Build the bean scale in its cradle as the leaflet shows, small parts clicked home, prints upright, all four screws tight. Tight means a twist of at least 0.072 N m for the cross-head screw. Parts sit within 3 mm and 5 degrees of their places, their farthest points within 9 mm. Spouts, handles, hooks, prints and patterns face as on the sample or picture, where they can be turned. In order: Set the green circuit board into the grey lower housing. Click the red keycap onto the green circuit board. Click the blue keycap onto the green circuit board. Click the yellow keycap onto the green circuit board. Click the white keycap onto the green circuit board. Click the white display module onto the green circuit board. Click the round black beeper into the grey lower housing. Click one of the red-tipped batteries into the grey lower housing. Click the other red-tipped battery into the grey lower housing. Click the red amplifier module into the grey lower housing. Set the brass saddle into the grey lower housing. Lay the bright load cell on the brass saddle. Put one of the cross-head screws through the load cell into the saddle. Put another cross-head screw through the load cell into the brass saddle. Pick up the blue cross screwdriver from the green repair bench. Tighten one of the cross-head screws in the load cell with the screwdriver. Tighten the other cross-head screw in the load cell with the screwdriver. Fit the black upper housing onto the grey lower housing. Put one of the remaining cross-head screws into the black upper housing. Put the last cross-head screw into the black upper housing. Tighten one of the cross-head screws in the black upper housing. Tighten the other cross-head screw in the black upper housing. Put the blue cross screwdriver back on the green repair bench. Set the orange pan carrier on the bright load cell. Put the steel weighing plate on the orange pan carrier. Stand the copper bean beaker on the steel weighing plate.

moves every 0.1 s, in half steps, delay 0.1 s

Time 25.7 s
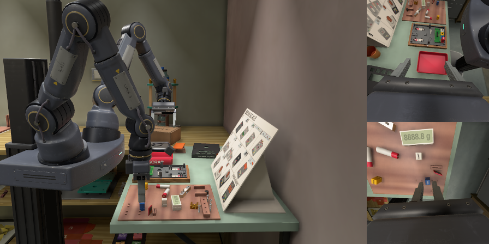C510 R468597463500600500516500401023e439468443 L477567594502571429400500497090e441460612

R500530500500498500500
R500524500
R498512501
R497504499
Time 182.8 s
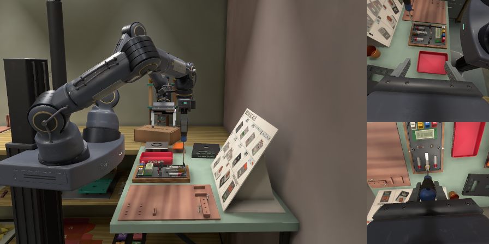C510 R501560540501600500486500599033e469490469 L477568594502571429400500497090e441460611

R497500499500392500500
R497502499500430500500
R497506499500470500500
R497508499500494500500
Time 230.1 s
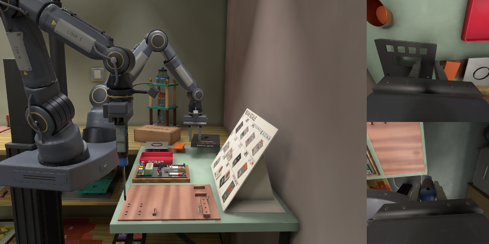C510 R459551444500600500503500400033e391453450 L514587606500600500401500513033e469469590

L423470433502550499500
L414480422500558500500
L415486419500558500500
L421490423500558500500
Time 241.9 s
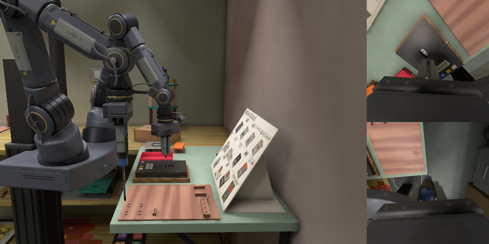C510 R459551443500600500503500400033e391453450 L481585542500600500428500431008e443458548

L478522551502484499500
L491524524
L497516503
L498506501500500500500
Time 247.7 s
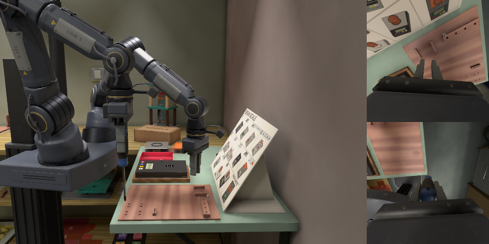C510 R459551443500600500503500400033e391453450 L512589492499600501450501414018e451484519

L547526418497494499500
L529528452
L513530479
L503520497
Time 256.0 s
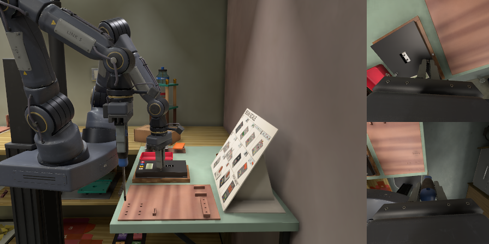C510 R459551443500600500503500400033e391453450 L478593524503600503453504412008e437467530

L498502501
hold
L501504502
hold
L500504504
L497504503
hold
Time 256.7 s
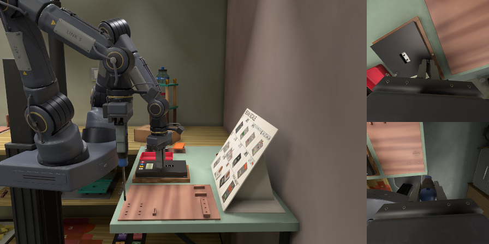C510 R459551443500600500503500400033e391453450 L478593524503600503453504412008e437467529

hold
L497506503
L497510503
L497514503
L499500503
hold
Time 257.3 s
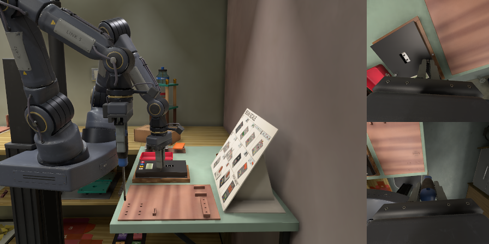C510 R459551443500600500503500400033e391453450 L478593524503600503453504412008e437467529

hold
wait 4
L501500502
L500502504
hold
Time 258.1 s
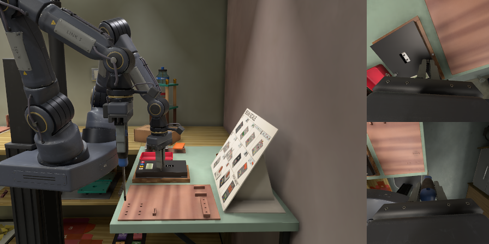C510 R459551443500600500503500400033e391453450 L478593524502600504453504412008e437467529

L496502506
L495502504
L494502502
L496502500
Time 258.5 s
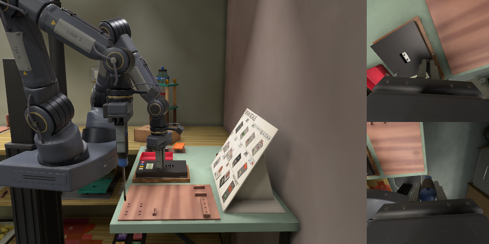C510 R459551443500600500503500400033e391453450 L478593524503600503453504412008e437467530

hold
L499500498
L500500500
L503500501
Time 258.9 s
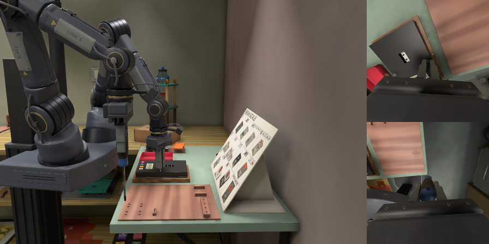C510 R459551443500600500503500400033e391453450 L478593524503600504453504412008e437467529

hold
L502498504
hold
L497500503
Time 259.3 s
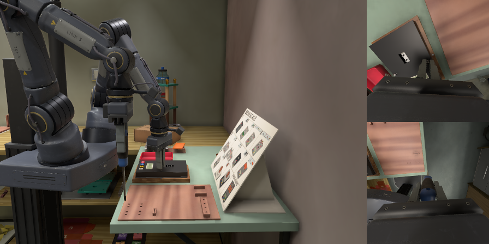C510 R459551443500600500503500400033e391453450 L478593524502600504453504412008e438467529

hold
hold
hold
hold
hold
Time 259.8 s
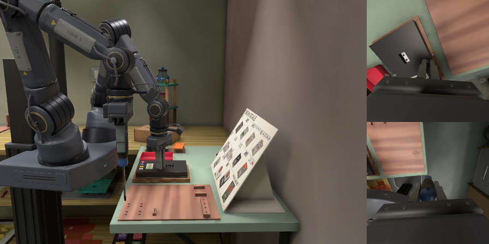C510 R459551443500600500503500400033e391453450 L478593524503600503453504412008e438467529

L499502503
L499506503
L499508503
L498508501
L498508501
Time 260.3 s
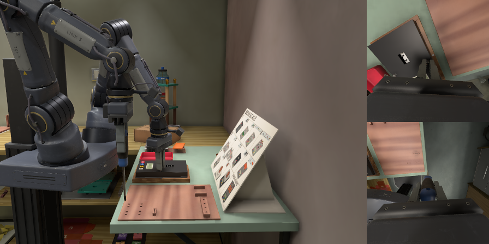C510 R459551443500600500503500400033e391453450 L478595524503600503453504412008e438468529

L498508501
hold
hold
hold
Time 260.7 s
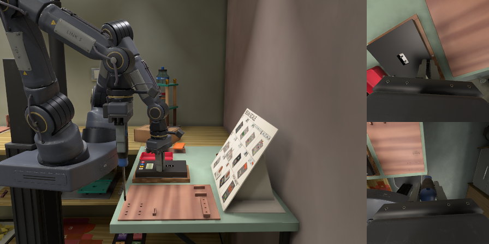C510 R459551443500600500503500400033e391453450 L478596524503600503453504412008e440469528

L499500503500500500510
L499500503500500500506
hold
hold
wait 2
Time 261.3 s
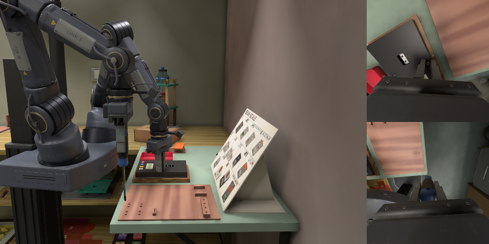C510 R459551443500600500503500400033e391453450 L478596524503600504453504412014e440469528

L499490503
L499478503
L498466520493506499500
L497462549484520498500
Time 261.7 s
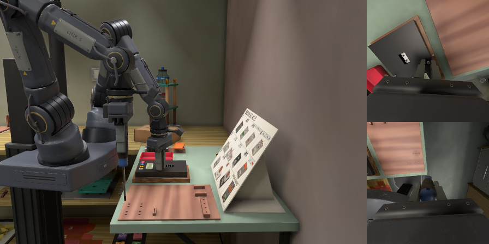C510 R459551443500600500503500400033e391453450 L478594524503600504453504412014e438468529

R500496509500494500500 L499462577477532497500
R502496519500484500500 L497466589472538495500
R504494533500466500500 L495468594471540493540
R506492554500444500500 L495470594470540491540e514482684
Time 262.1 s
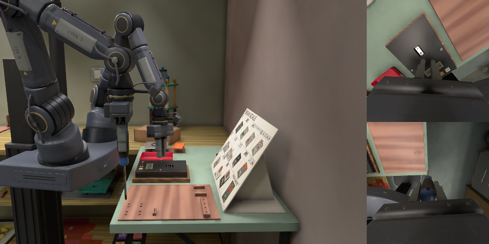C510 R459551445500600500510500401033e391453450 L478586540504599485434491425014e446457556

R509488570500422500500 L496470591472540490540
R512488584500408500500 L497470589473538488540
R514488592500398500500 L498470590472538486540
R514490597500394500500 L497470593471536484540
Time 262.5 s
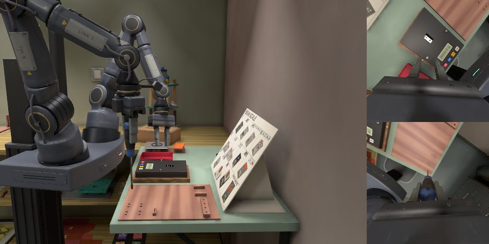C510 R462549460500600500562500422033e393453450 L478580558504593464415484449042e445455591

R515490600499388498500 L496468596470536480540
R515492605499386498500 L497466597471536478500
R514494603500388500500 L495466594471536478500
R514496603501386502500 L496468591473534477500
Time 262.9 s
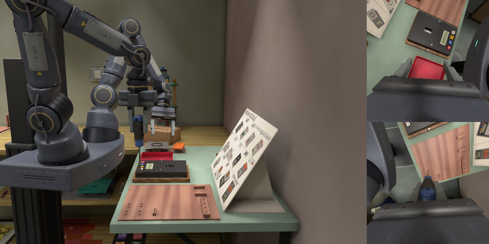C510 R465548481501600499600499490033e402453449 L477573578505583444404489475089e437456607

R517498604502384499500 L495472583473530479500
R517500604502384499500 L496478561480522485500
R513502601500388500500 L495486535489514490500
R513502601500386500500 L496492515496508495500
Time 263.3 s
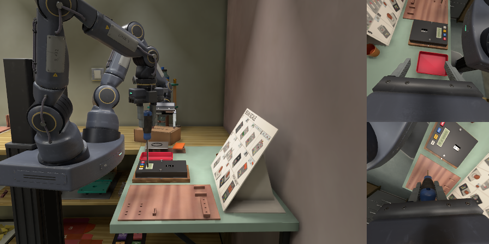C510 R469548503500600500574500567033e417455452 L477568593503572430400499495089e439459612

R513504601502386499500
R514506603502386499500
R514510603502386499500
R514510603500386500500
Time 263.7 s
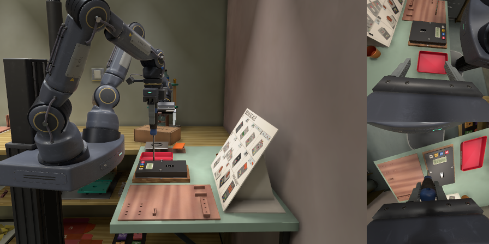C510 R472549521500600500513500599033e435460459 L477567594502571429400500497089e440460613

R513512599500388500500
R511512596502394499500
R511514585502404499500
R508512564502424499500
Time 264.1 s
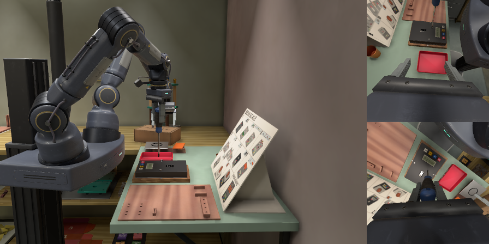C510 R476552545500600500432500573033e453470471 L477567594502571429400500497089e440460613

R505514546502446499500
R501516523502472499500
R499518507499488498500
R497512499
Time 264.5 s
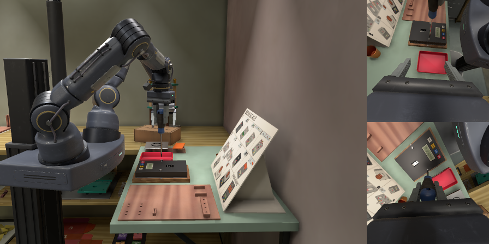C510 R477555553500600501411500546033e460476479 L477567594502571429400500497089e440460613

hold
hold
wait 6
L498498494
R498498496
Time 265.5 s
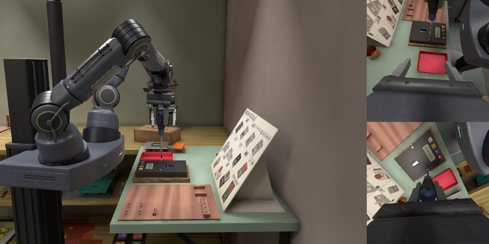C510 R477556553501600500411501546033e460477480 L477567594502571429400500497089e440460613

L498500494
hold
hold
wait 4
R497502499
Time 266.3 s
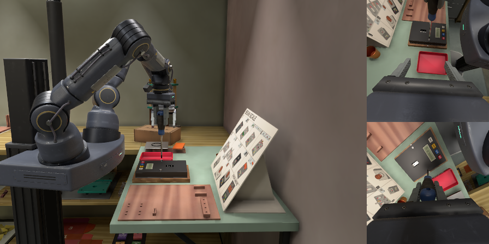C510 R477556553501600500411501546033e460477479 L477568593502571429400500497089e440460613

R497508499
R499510498
R499508498
R497506497
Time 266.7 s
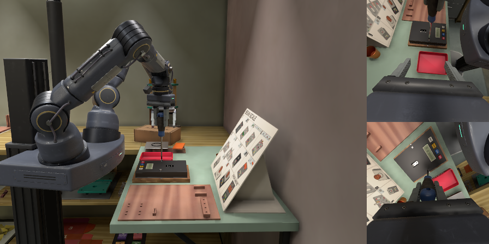C510 R477558553501600500411501546033e461477480 L477568593502571429400500497089e440460613

R497506497500506500500
R497506497500546500500
R499506498500590500500
R497506499500614500500
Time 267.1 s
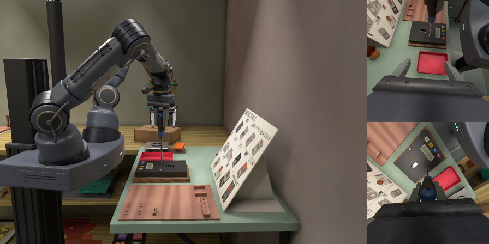C510 R477558553501600500422500563033e460477480 L477568593502571429400500497089e440460613

R497506499500618500500
R497506497502620499500
R497506497502618499500
R497506499502620499500
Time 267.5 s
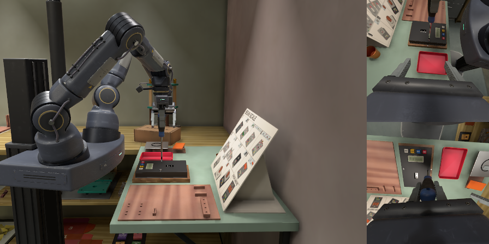C510 R477558553501600500493500600033e455471484 L477568593502571429400500497089e440460613

R497506499500620500500
R497506499500622500500
R497504499500618500500
R497504499502620499500
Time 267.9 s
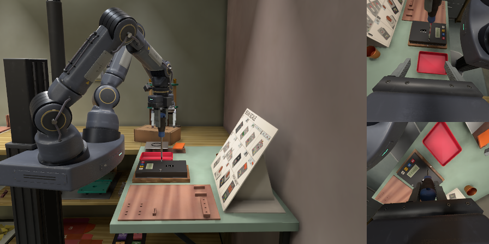C510 R477558553501600499562500579033e449467488 L477568593502571429400500497089e440460613

R497504499501620497500
R497504499501618497500
R499504498500622500500
R499504498502620499500
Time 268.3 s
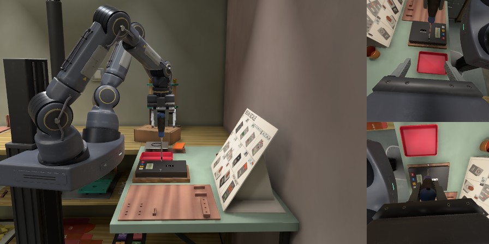C510 R477559553500600499600500496033e443463493 L477568593502571429400500497089e440460613

R497504497501620497500
R497504497499618498500
R499504498499618498500
R499504498500618500500
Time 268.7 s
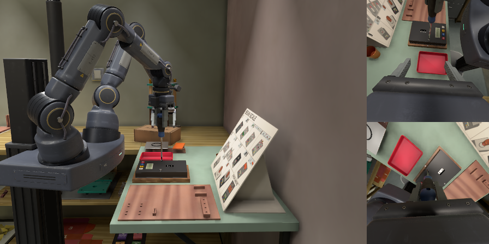C510 R477559553500600499564500423033e437461498 L477568593502571429400500497089e440460613

R497504497499622498500
R497504497499620498500
R497504497499618498500
R497504497499618498500
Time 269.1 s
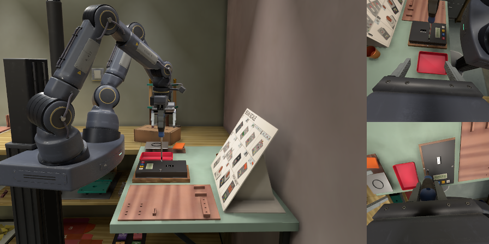C510 R477559553499600500485500401033e432460504 L477568593502571429400500497089e440460613

R497504497499620498500
R497504497499622498500
R497504497500618500500
R497504497500620500500
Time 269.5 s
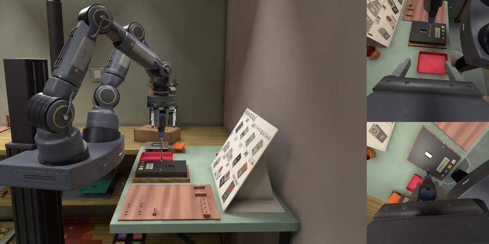C510 R477559553500600500417500445033e426459510 L477568593502571429400500497089e440460613

R497504497500620500500
R497504497499620498500
R497502499499612498500 L497498499
R497496499500572500500
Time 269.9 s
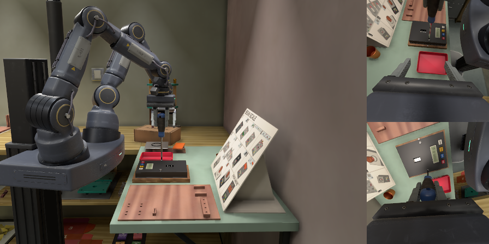C510 R477559553500600501403500525033e419461517 L477568593502571429400500497089e440460613

R497488499500522500500
R497488499500460500500
R497492497500412500500
R498498496500388500500
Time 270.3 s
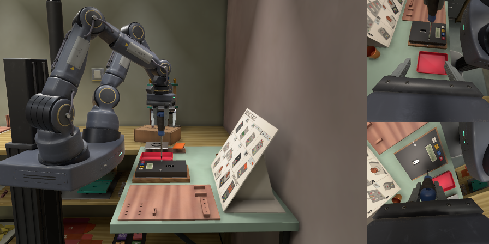C510 R477557553500600500403500526033e417461518 L477567593502571429400500497089e440460613

R497498499500382500500
R497498499500382500500
R497498499500384500500
R497498499500382500500
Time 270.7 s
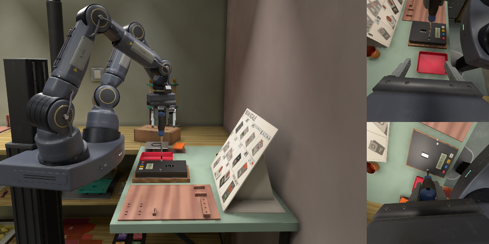C510 R477557553500600500415500447033e423459511 L477567593502571429400500497089e440460613

R497498499500380500500
R498498496500382500500
R498498496500384500500
R497498499500382500500
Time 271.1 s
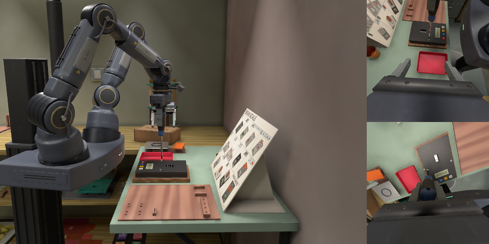C510 R477557553500600500484500401033e430459505 L477568593502571429400500497089e440460613

R497498499500382500500
R497498499500382500500
R497500499500384500500
R497500499500382500500
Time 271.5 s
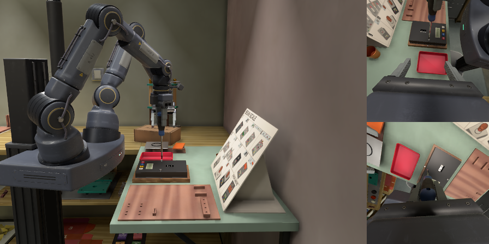C510 R477557553500600500562500422033e436460498 L477568593502571429400500497089e440460613

R497500499500382500500
R497498497500382500500
R497498497499382498500
R499498498499384498500e522512482
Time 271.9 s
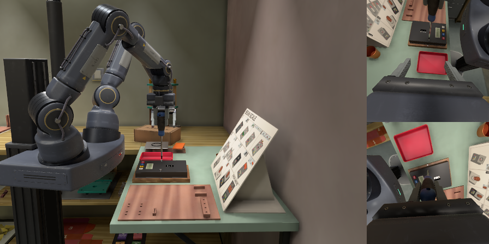C510 R477557553500600500600500494033e442463493 L477568593502571429400500497089e440460613

R497498499500382500500
R497498499498380501500
R497498497500382500500
R497500499500382500500
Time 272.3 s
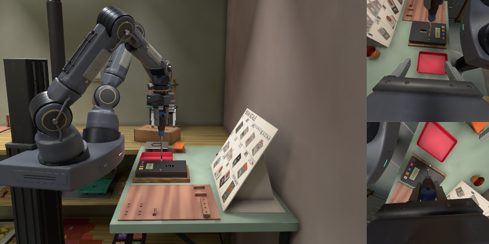C510 R477557553501600499578500562033e447465489 L477568593502571429400500497089e440460613

R497498499500382500500
R497498499500382500500
R497498499500384500500
R497500497500382500500
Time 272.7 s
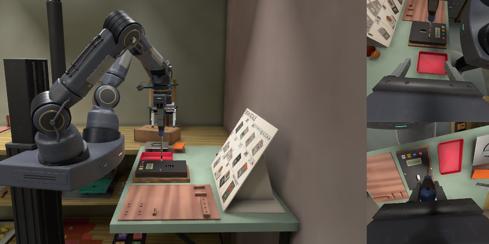C510 R477557553501600500496500600033e453470484 L477568593502571429400500497089e440460613

R497500499500380500500
R499498498500382500500
R499498498500392500500
R497502497500428500500
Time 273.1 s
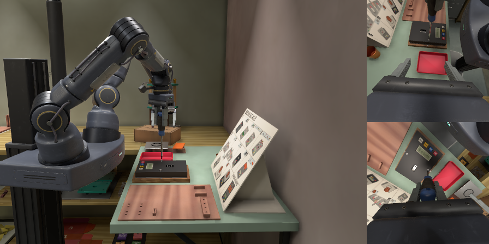C510 R477557553501600500423500564033e458475480 L477568593502571429400500497089e439460613

R495506498
R497508499
R497508499500500500500
R497506499
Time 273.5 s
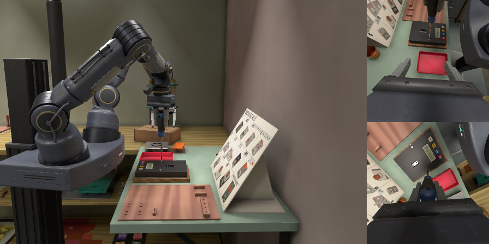C510 R477559553501600500411500546033e461478479 L477568593502571429400500497089e439460613

hold
hold
R498504496500546500500
R497504497500594500500
R497504497500618500500
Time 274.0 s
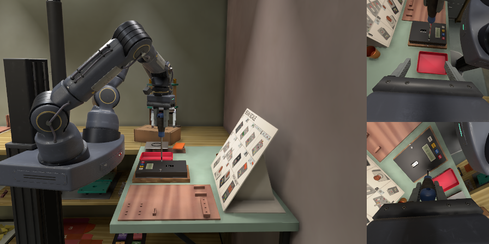C510 R477559553500600500416500554033e460477480 L477568593502571429400500497089e440460613

R497504499500620500500
R497504499500620500500
R497504499500618500500
R497504497500618500500
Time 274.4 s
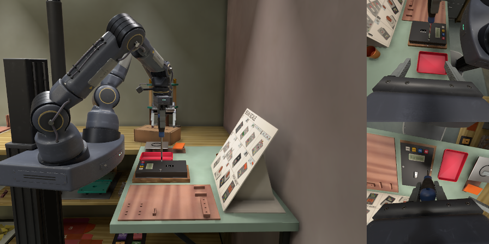C510 R477559553501600500484500599033e455471484 L477568593502571429400500497089e440460613

R497504497502620499500
R497504497502620499500
R497504499500618500500
R497504499500620500500
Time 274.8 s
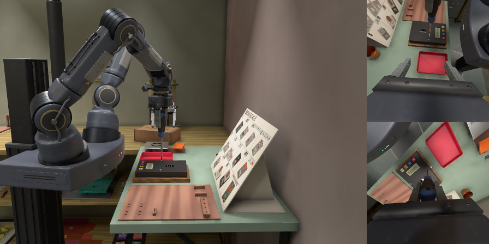C510 R477559553501600500562500579033e449467488 L477568593502571429400500497089e440460613

R497504499500620500500
R497504499500622500500
R497504499500620500500
R497504497501620497500
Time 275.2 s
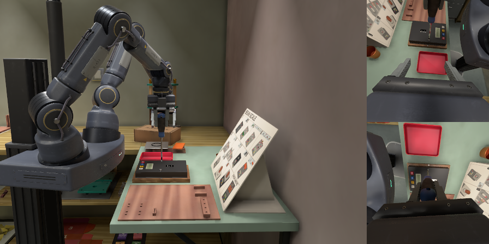C510 R477559553500600499600500506033e443464493 L477568593502571429400500497089e440460613

R497504497501622497500
R498504496500622500500
R499504498500620500500
R499504498500622500500
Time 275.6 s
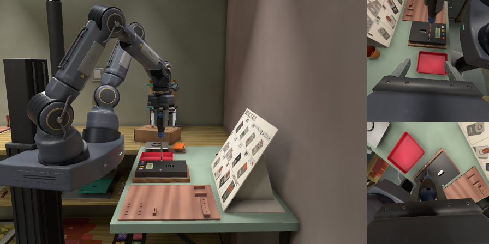C510 R477559553500600499572500430033e438461498 L477568593502571429400500497089e440460613

R497504497499620498500
R497504497499620498500
R497504497499622498500
R498504496500620500500
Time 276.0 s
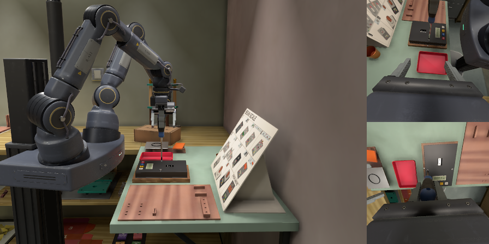C510 R477559553499600500496500400033e432460504 L477568593502571429400500497089e440460613

R498504496500622500500
R497504497499622498500
R497504497499620498500
R497504497499620498500
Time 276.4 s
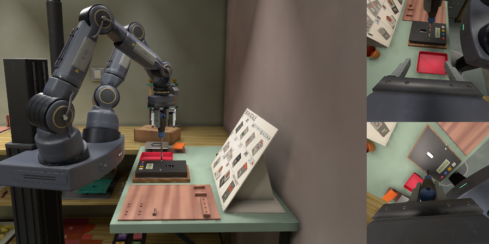C510 R477559553499600500423500436033e426460510 L477568593502571429400500497089e440460613

R497504497500620500500
R497504499500620500500
R497502499500614500500
R497496499500572500500
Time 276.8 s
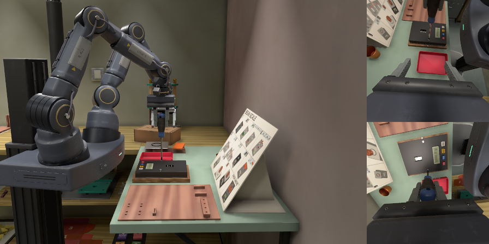C510 R477559553500600501401500515033e419461517 L477568593502571429400500497089e440460613

R497488497500524500500
R497488497500460500500
R497492499500412500500
R499498498500388500500e525492472
